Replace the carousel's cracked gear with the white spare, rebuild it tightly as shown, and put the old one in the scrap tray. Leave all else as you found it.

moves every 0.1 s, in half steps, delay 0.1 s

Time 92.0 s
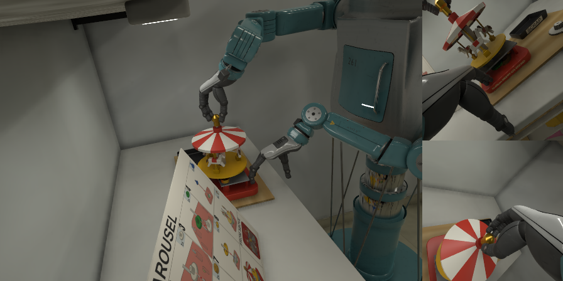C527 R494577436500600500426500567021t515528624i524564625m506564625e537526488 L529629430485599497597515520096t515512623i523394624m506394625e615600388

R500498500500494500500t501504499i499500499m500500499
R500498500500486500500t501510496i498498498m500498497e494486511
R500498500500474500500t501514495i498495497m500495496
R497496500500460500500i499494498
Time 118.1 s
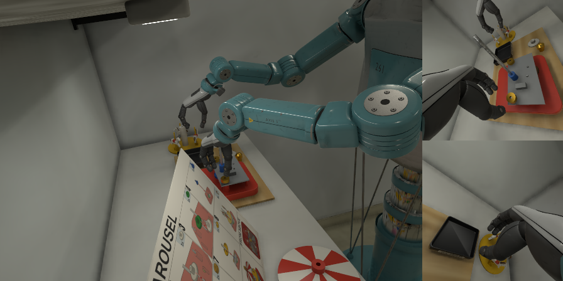C527 R474602486493600501401493509038t516520625i524573625m507574625e566571514 L492608416500600500570500429038t515480625i524427625m507427625e563555352

R544514409499488493500
R544518409499488493500
R541520415500490494500
R537518422500490494500
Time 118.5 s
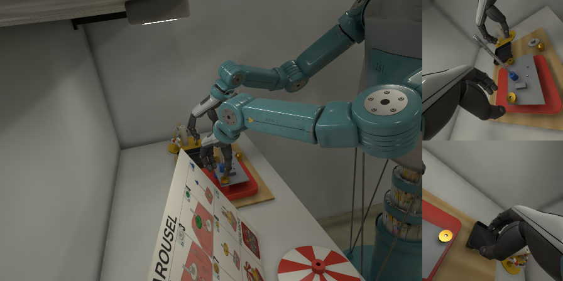C527 R483605467497600500400497501038t516520625i524573625m507574625e567575508 L492608416500600500570500429038t515480625i524427625m507427625e563555352

R528514443500492494500
R518510462
R510506481499498499500
hold
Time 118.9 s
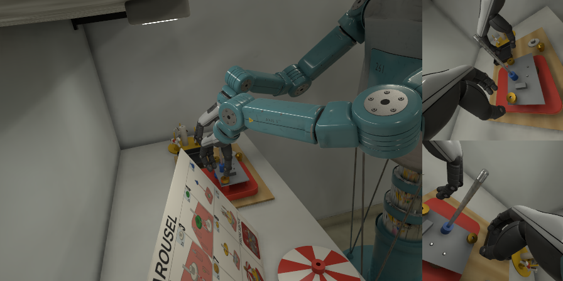C527 R489608456500600500400500496038t516520625i524573625m507574625e568578503 L492608416500600500570500429038t515480625i524427625m507427625e563555352

hold
hold
R500512489t499501500i500499500m500499500 L509512508t500499500i500501500m500501500
R500524477 L516524518
R501534476 L517534520
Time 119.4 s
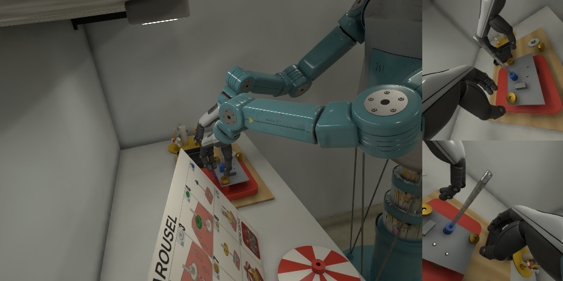C527 R489609455500600500400500496038t516520625i524573625m507574625e568578502 L492609417500600500570500429038t515480625i524427625m507427625e563556352

R500536483 L513536513
R500534489 L507534507
R501528496 L503528503
R501516499 L500516500
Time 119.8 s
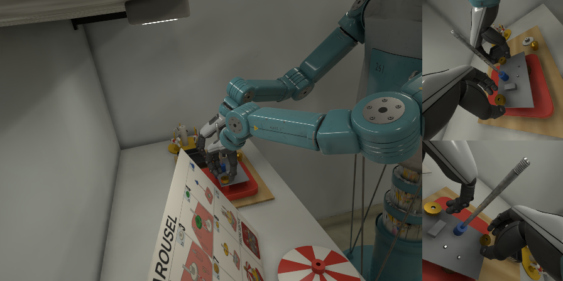C527 R489616451500600500400500496037t515521625i524572625m507573625e569580498 L495616420500600500570500429036t515479625i524427625m507428625e564560354

hold
hold
R499500501500498500500t500503500i500498500m500497500 Lt500497500i500503500m500503500
R499500501t500509500i500492500m500491500 Lt500491500i500508500m500509500
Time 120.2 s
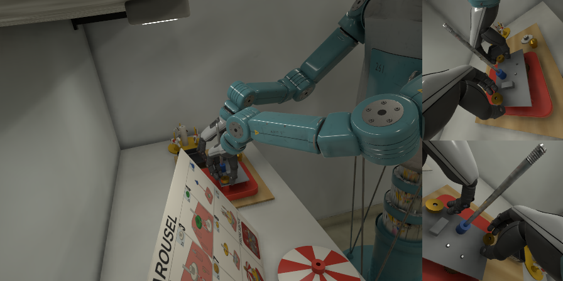C527 R489618450500600500400500496036t515521625i524572625m507573625e569581498 L495618420500600500570500429036t515479625i524428625m507428625e565560355

Rt500512500i500489500m500488500 L500500500499498499500t500488500i500512500m500512500
R499498499t500512500i500488500m500487500 Lt500488500i500512500m500512500
R499498499500498500500t500501499i500501500m500500499 Lt500498499i500501499m499501499
R500500500500492500500t501508497i499500499m499499498 L500500500500494500500t501492497i499502498m499502497
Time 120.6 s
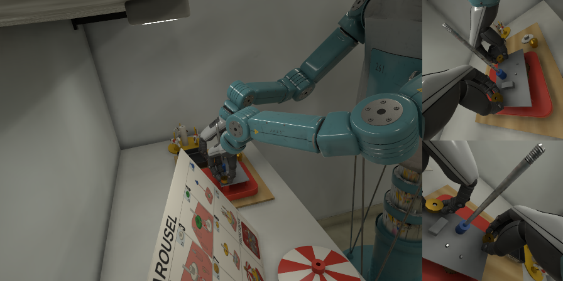C527 R489618451500600500400500495019t515528626i524562626m507563627e569580498 L495618420500600500571500429019t515471625i524437626m507438627e564560355

R500500500500464500500t502516494i499498498m499496496 L503502500500464500500t502485494i499505497m499505496
R500500500500432500500t502518494i499494498m499494497 L501500501500432500500t502483494i499508498m500507497
R499498501500412500500t501518495i499492498m500492497 L500500503500414500500t502484495i499509498m500508498
R497498500500406500500 L499498501501406501500m500508497
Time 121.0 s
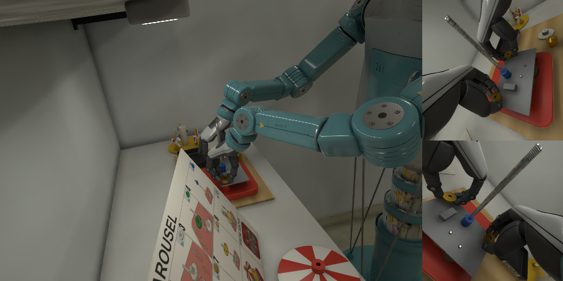C527 R489618451501600501405501470018t516531624i523564625m506563625e569579503 L495618420501600499586499449017t515469624i524436625m506437624e565562355

R497498500499404501500t500516495 L499498501501404501500
R499498501497404500500 L499498501500404500500t503484495
R497498500499408499500 L499500501500408500500e493490585
R499498499500412500500 L500500503499412501500e484462585
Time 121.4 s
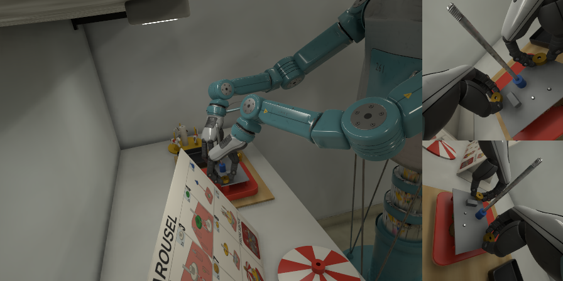C527 R489618451500600501453501412017t516531624i523563625m506563625e563571506 L495618420501600501597499524017t514469624i524437625m506438624e566566366

R499498499499434501500 L500498500497434500500e484458568
R499498499497466500500 L500498500497466500500
hold
hold
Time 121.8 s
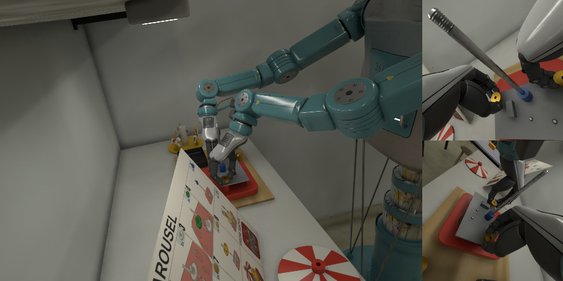C527 R489618451500600500489500401018t516531624i523563625m506563625e555562496 L495618420500600500582500558017t514469624i524437625m506438624e564560379

hold
Rt499516494
hold
L497498500
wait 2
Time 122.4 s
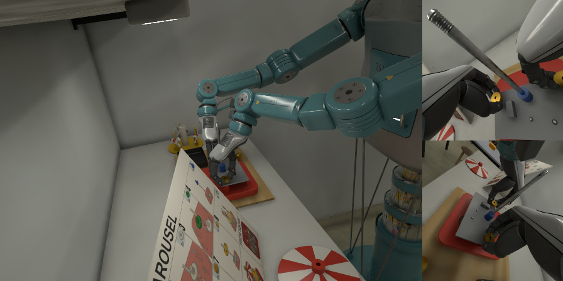C527 R489618451500600500489500401018t516531624i523563625m506563625e555562496 L495618420500600500581500558017t515469624i524437625m506438624e564559380

Lt504483495i498508497m500506498
hold
Rt498514496i500494498m500494498
Rt499511497i500495498m500495498 Lt503487496i499506498m499505498
Rt500504499i500499499m500498499 Lt501496499i500502499m500502499
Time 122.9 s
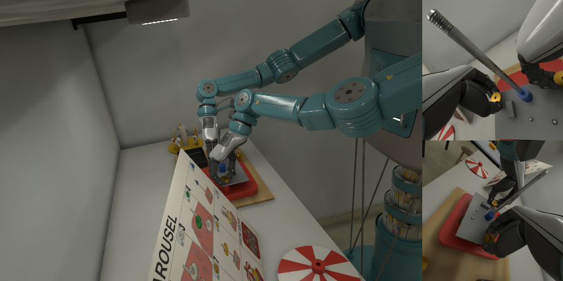C527 R489618451500600500489500401018t515530624i524563625m507563625e555562496 L495618420500600500581500558017t515470624i523437625m507438625e564559380

R500498500500506500500t501500500i499501500m500501500 L497498500501506501500t500501500i500499500m500499500e493490487
R500498500501536499500t501499500i499502501 L497498500501536501500t500501500i500499500m500498500e490490451
R500500500503570500500t500499500i499502501m500502500e543552553 L500498500500568500500t500501500i500498500m500498500
R501500501501588501500t500498500i500503500m500502500 L501500499499588499500t500501500i500497500m500497500
